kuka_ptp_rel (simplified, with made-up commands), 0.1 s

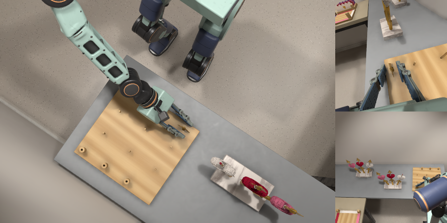R joints 34 74 44 120 12 5 63, 397 245 799, 0 70 -71, 100 0 1, 36. Torso joints 410. Base. Camera 516 261 2158, -10 -6 -99, -57 82 0

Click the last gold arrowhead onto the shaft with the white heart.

PTP_REL {A1 0.02, A2 0.09, A3 -0.02, A4 -0.07, A5 -0.03, A6 0.04, A7 -0.04}
GRIP(0.4)
